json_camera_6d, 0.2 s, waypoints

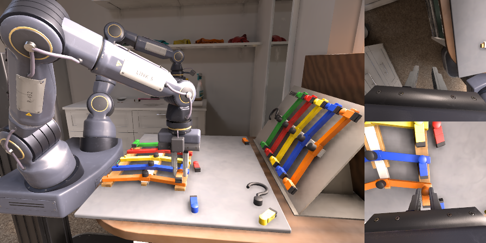R -6 141 612, 1 96 27, 99 2 -12, 17. L -24 -116 1162, 2 96 27, -45 25 -86, 30. Base. Camera 1190, -2 -96 -27
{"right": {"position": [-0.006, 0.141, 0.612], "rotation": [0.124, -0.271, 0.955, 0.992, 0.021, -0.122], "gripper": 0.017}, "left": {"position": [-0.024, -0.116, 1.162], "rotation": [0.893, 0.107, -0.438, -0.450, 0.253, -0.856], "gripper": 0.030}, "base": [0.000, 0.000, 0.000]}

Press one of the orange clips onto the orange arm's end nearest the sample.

{"right": {"position": [-0.006, 0.144, 0.613], "rotation": [0.132, -0.279, 0.951, 0.991, 0.016, -0.133], "gripper": 0.000}, "left": {"position": [-0.023, -0.116, 1.162], "rotation": [0.893, 0.107, -0.438, -0.450, 0.253, -0.856], "gripper": 0.030}, "base": [0.000, 0.000, 0.000]}
